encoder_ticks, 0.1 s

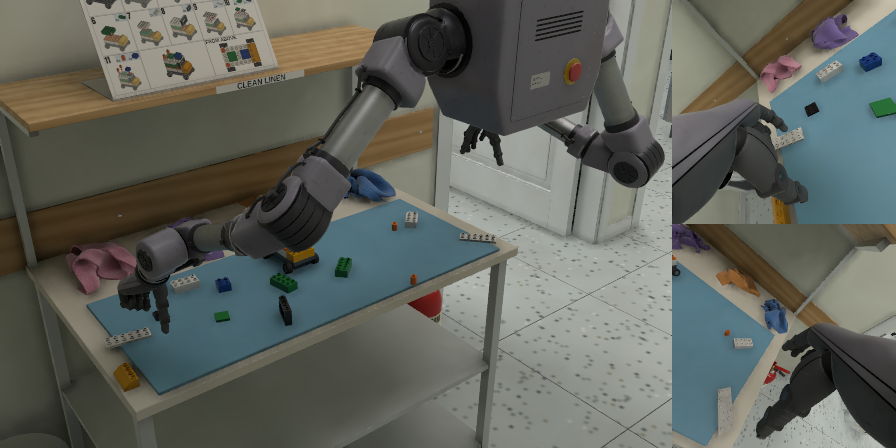R joints -26 19 140 9 -76 15, 330 -310 238, 0 0 -100, 100 0 0, 96, tips 15 -12 123, 26 105 124, 5 106 125, -16 106 122, -40 102 103. L joints -18 52 82 58 -30 -6, 373 603 97, 0 0 -100, -100 -6 0, 56, tips 15 2 124, 25 -95 126, 5 -44 74, -11 -40 66, -27 -38 60. Torso joints 603. Base. Camera -872 1071 935, 72 -54 -44, -61 -79 -1
1749,2262,3636,2146,1189,2213,96,15,-12,123,26,105,124,5,106,125,-16,106,122,-40,102,103,1845,2635,2981,2705,1703,1977,56,15,2,124,25,-95,126,5,-44,74,-11,-40,66,-27,-38,60,603,0,0,2048

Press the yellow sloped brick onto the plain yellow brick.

1749,2266,3636,2147,1190,2216,96,15,-12,123,26,105,124,5,106,125,-16,106,122,-40,102,103,1845,2633,2982,2703,1703,1978,56,14,2,124,25,-95,126,5,-43,74,-11,-41,66,-27,-38,60,603,-12,49,2048
